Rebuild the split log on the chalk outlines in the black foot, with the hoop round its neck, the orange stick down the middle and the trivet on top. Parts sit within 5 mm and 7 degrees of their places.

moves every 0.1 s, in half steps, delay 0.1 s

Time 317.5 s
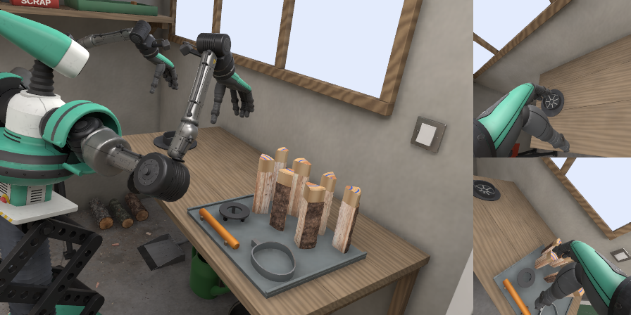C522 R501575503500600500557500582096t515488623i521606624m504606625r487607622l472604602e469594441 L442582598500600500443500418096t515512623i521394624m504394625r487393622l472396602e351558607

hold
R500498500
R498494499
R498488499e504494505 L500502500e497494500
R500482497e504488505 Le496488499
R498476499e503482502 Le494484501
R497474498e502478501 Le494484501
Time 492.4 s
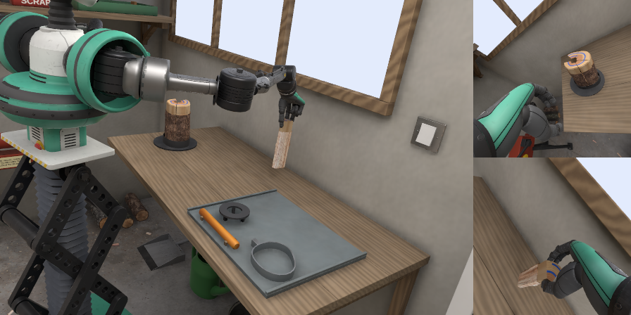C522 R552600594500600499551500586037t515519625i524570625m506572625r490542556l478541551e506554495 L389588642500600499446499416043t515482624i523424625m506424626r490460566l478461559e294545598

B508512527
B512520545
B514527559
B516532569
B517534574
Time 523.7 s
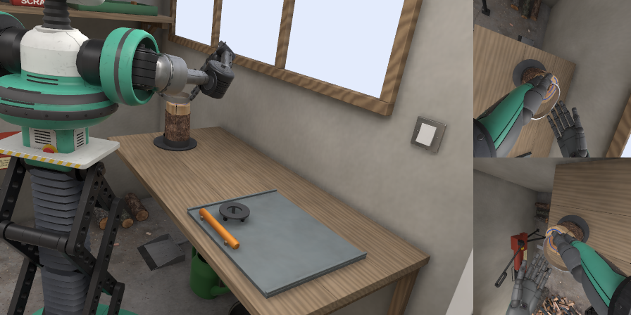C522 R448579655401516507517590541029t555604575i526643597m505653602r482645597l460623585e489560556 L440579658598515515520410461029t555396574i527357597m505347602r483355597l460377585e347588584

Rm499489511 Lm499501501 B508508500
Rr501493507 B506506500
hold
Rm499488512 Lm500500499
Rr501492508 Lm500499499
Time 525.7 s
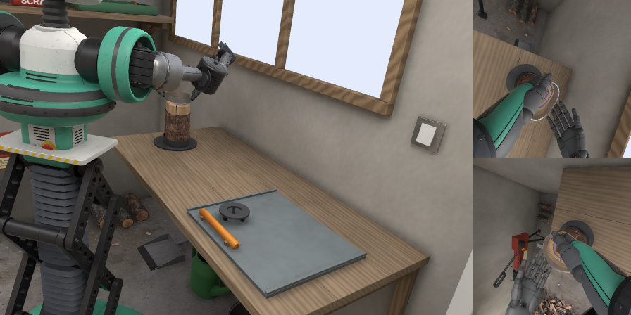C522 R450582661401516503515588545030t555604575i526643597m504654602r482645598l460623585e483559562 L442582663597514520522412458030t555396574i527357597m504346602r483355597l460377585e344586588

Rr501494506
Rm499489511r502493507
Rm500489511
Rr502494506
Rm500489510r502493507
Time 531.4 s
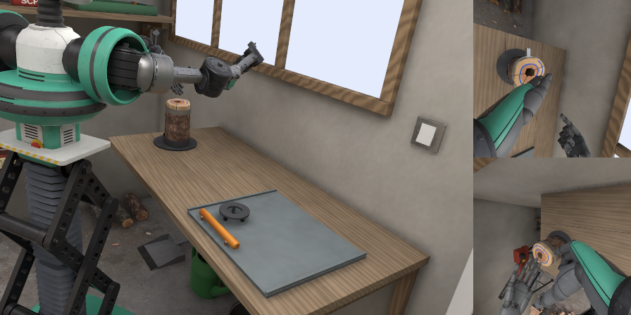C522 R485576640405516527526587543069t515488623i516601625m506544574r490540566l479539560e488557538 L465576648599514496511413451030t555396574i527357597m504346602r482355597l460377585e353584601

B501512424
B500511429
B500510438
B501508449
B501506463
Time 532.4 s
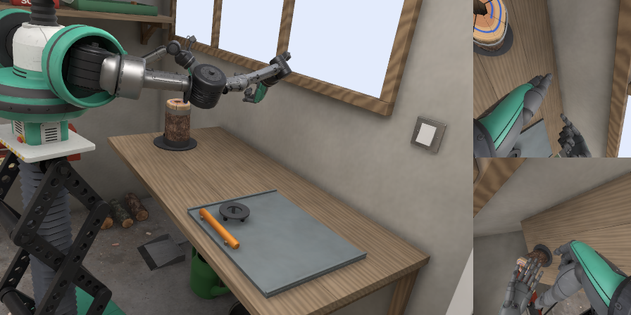C522 R512576606417516554538587533069t515488623i516601625m506544574r490540566l479539560e484557508 L496576619593514467496413450030t555396574i527357597m504346602r482355597l460377585e374584609

L498498499 B496508446
B496509435
B495510427
B495511423
B495511421
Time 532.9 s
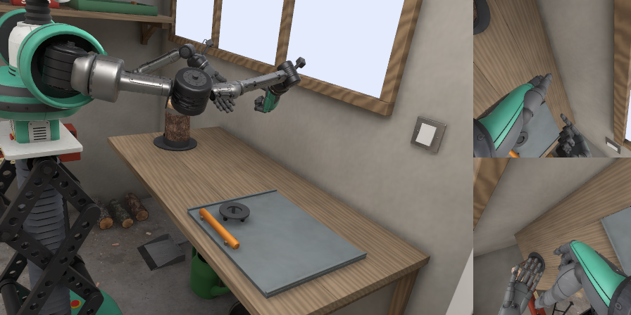C522 R524576574432516571544587523069t515488623i516601625m506544574r490540566l479539560e474557485 L511576590583514447485413453030t555396574i527357597m504346602r482355597l460377585e390584608

B495510423
B495509428
B496509436
B497508447
B497506460
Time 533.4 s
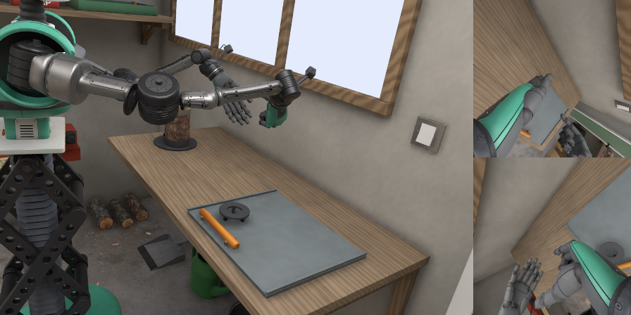C522 R528576538451516586549586512069t515488623i516601625m506544574r490540566l479539560e459557463 L519576557568514428474413458030t555396574i527357597m504346602r482355597l460377585e406584603

B498503475
B499501489
hold
hold
hold
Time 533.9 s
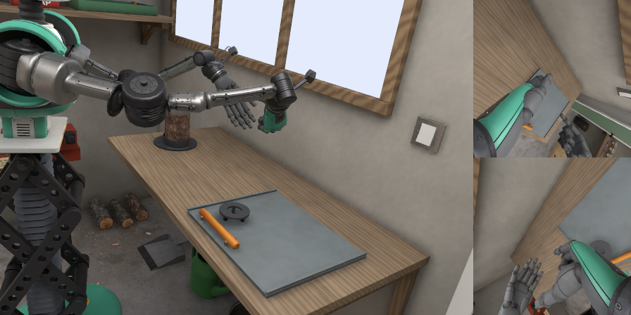C522 R527576531455516588549587510069t515488623i516601625m506544574r490540566l479539560e455557459 L520576551565514425472413459030t555396574i527357597m504346602r482355597l460377585e409584601

hold
hold
hold
hold
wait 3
R498500499t500503501i499500500 L496498502
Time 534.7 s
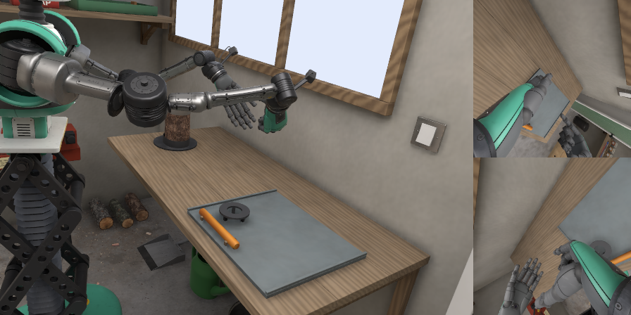C522 R527576531454516588549587510069t515488623i516601625m506544574r490540566l479539560e455557460 L520576551565514425472413459030t555396574i527357597m504346602r482355597l460377585e409584601

R492508497494494498500t500501500i500503499 L489500512505506504500
R486518492488488493500t500503501i500501500 L475502527511512508500e493486532
R477534488475476487500 L454502548519524514500e489476552
R467548483467468481500t500505501i500497500 L436502567526532519500
R457556484461460476500t500506501i500497501 L425502579532538521500
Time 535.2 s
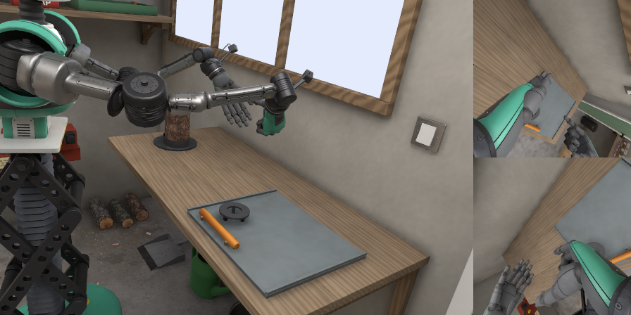C522 R523583528445532577555583505065t515492624i515601625m506544574r490540566l479539560e455556460 L511577559552529420473416452030t555396574i527357597m504346602r482355597l460377585e407581610

R453562480459458472500t500511502i500492502m500500498r500500498l500500498 L419502582537542520500
R452564477461456469500t500504500i500495500m500499500r500500499l501500500 L419504582541544518500
R452566477463458465500t500502500i500497500m500499500l501500500 L418504581541544515500
R451566479466458462500t500505501i500494501m500500499r500500499l500500499 L419506579542542514500
R448566479467456461500t500501499i500500499m500501501r500500501l500500501 L419506579543542509500
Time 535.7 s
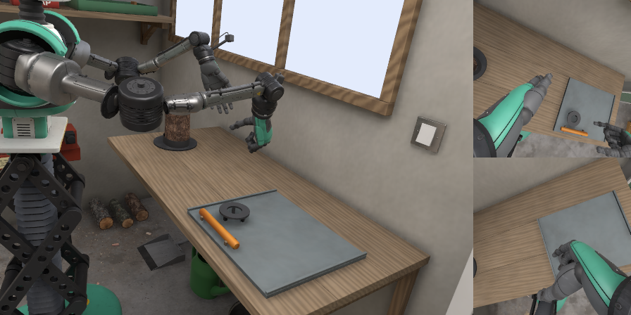C522 R512600522437566542573568503054t515500625i515594626m506543574r490540565l479539559e453559450 L492580578521558422466429438030t555396574i527357597m504346602r482355597l460377585e400574624

R448566479471456459500t500501499i500498499e477504441 L416508580542544506500
R445566480475456457500t500502499i500495499m500500501e476508442 L415508579544544505500
R445566477478458456500t500503500i500497500e469508437 L416508577544542500500
R445568477480458456500t500507500i500494500 L417508575544542498500
R445568477484458454500t500509500 L414510576542542494500e411480556
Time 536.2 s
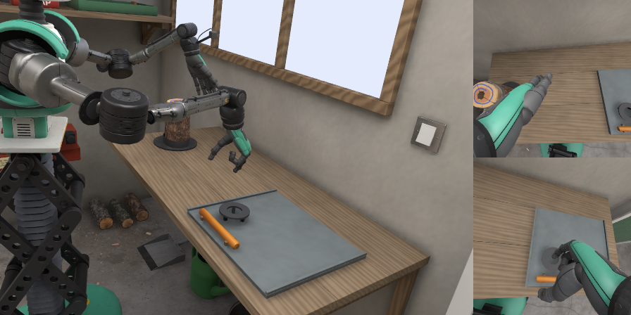C522 R500618515460591503590539522047t515504625i515588626m506544574r490540566l479539560e446561435 L471583599495584447444453432030t555396574i527357597m504346602r482355597l460377585e386570637

R443570476487456453500t500511500i500495500 L414508576542540491500
R443568476490458453500t500503500i500496500 L413510575541540488500
R448562476492462457500t500503500i500496500 L413510575539540487500
R459546482497470468500t500502500i500496500 L415510574537540483500
R472530487499480477500i500496500 L422508569533536482500
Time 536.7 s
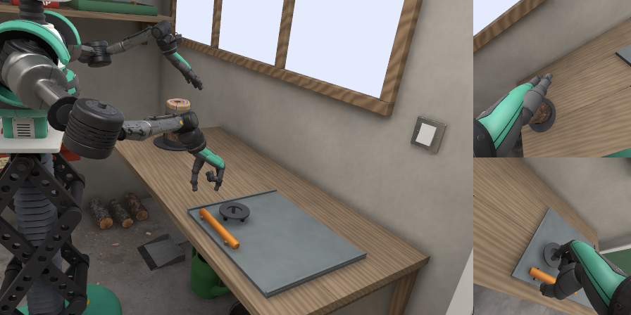C522 R488635508500599487586506551034t515513625i516581626m506544574r490540566l479539560e435565422 L449586620492598483418483445030t555396574i527357597m504346602r482355597l460377585e354561649

R488516493501490488500t500503500i500495500 L438506554525528486500
Rt500504499i500495499r500500499l500500499 L457504535517520490500
Rt500501500i500498500l500500499 L480502517
Rt500504499i500495499 L495502506
Rt500499500i500501500l500500501
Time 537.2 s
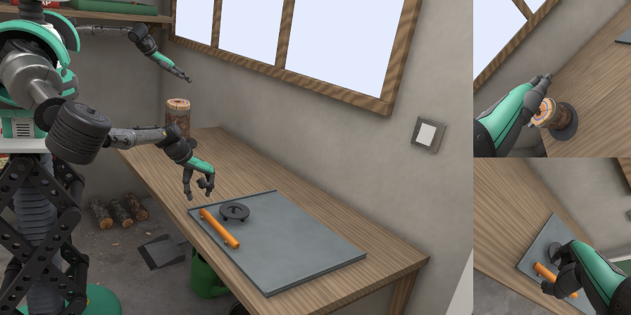C522 R485638507508599488582500557027t515517624i516576625m506544574r490540566l479539559e433565420 L437587630500600500408500461030t555396574i527357597m504346602r482355597l460377585e334545648

Rr500500501l500500501
hold
hold
hold
L500498500
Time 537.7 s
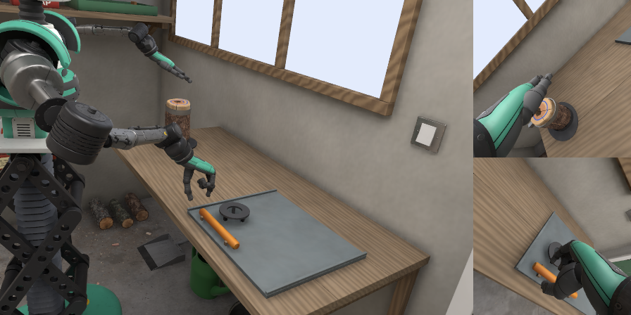C522 R485638507508599488582500557028t515517624i516576625m506544574r490540566l479539560e434565421 L437587630500600500408500460030t555396574i527357597m504346602r482355597l460377585e334545648

hold
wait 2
R500504503490500493500
R501510508478500486500
R501518516463500475500
R503524520454500468500e540536567
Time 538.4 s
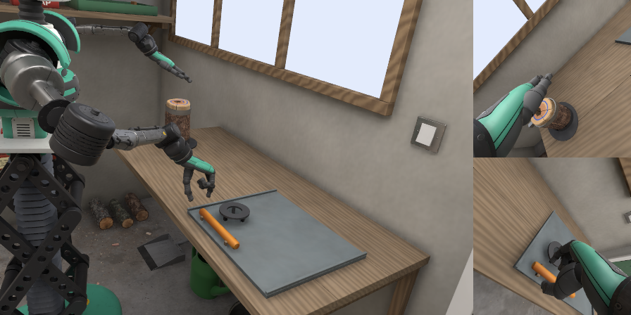C522 R486639508514597479582500557028t515517624i516576625m506544574r490540566l479539560e437569425 L437587630500600500408500460030t555396574i527357597m504346602r482355597l460377585e334545648

R502528521447498464500e543540584
R503528520447498464500e538542590
R501530518449500465500e528544593
R503532517452500467500
R502534511465500477500
